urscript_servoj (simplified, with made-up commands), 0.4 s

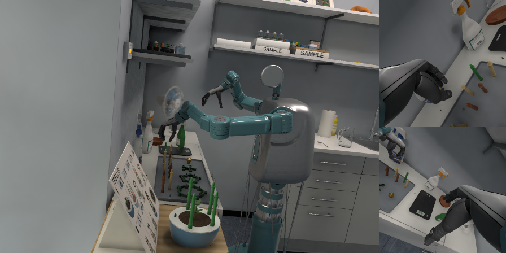R joints 86 66 -36 132 81 -107 55, 410 -286 348, 0 0 -100, 100 0 0, 96, tips 15 -12 123, 21 106 124, 4 106 125. L joints 87 20 -76 81 49 -72 50, 632 62 174, 4 -1 -100, -98 20 -4, 21, tips 15 -29 124, 21 -64 125, 4 -65 125. Torso joints 284. Base. Camera 406 1732 607, 6 -98 -20, -99 -9 12
right: servoj([1.5000, 1.1532, -0.6338, 2.2977, 1.4083, -1.8649, 0.9643])
right: rq_move(0)
right: set_thumb([0.015, -0.012, 0.123])
right: set_index([0.021, 0.106, 0.124])
right: set_middle([0.004, 0.106, 0.125])
left: servoj([1.5190, 0.3490, -1.3262, 1.4186, 0.8467, -1.2577, 0.8745])
left: rq_move(200)
left: set_thumb([0.015, -0.029, 0.124])
left: set_index([0.021, -0.064, 0.125])
left: set_middle([0.004, -0.065, 0.125])
set_torso([0.284])
set_base([0.000, 0.000, 0.0000])

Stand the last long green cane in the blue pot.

right: servoj([1.5050, 1.1472, -0.6352, 2.2996, 1.4087, -1.8708, 0.9702])
left: servoj([1.5184, 0.3534, -1.3254, 1.4247, 0.8472, -1.2580, 0.8753])
left: rq_move(199)
left: set_index([0.021, -0.065, 0.125])
set_base([0.013, -0.083, -0.0002])
